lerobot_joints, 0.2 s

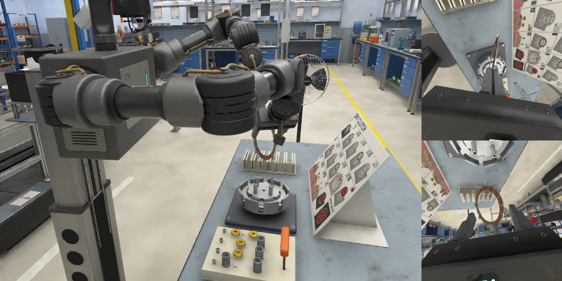R joints 94 18 -89 89 -52 27 65, 522 44 251, -20 68 -71, -96 -29 0, 74. L joints 118 33 -108 119 -61 9 57, 505 151 261, 19 -25 -95, 82 -48 30, 3. Torso joints 817. Base. Camera 493 -869 575, -15 92 -36, 99 15 -2
{"right_j1.pos": 93.8, "right_j2.pos": 18.5, "right_j3.pos": -89.0, "right_j4.pos": 88.9, "right_j5.pos": -52.4, "right_j6.pos": 27.5, "right_j7.pos": 65.0, "right_grip.pos": 67, "left_j1.pos": 117.8, "left_j2.pos": 33.1, "left_j3.pos": -108.1, "left_j4.pos": 118.8, "left_j5.pos": -60.9, "left_j6.pos": 8.7, "left_j7.pos": 56.8, "left_grip.pos": 2, "t1.pos": 816.9, "forward.pos": 0.0, "left.pos": 0.0, "turn_left.pos": 0.0}

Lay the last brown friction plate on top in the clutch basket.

{"right_j1.pos": 93.8, "right_j2.pos": 18.5, "right_j3.pos": -89.0, "right_j4.pos": 88.8, "right_j5.pos": -52.4, "right_j6.pos": 27.6, "right_j7.pos": 65.0, "right_grip.pos": 67, "left_j1.pos": 112.5, "left_j2.pos": 43.6, "left_j3.pos": -106.0, "left_j4.pos": 125.0, "left_j5.pos": -50.7, "left_j6.pos": 1.6, "left_j7.pos": 33.8, "left_grip.pos": 0, "t1.pos": 817.0, "forward.pos": 0.0, "left.pos": 0.0, "turn_left.pos": 0.0}
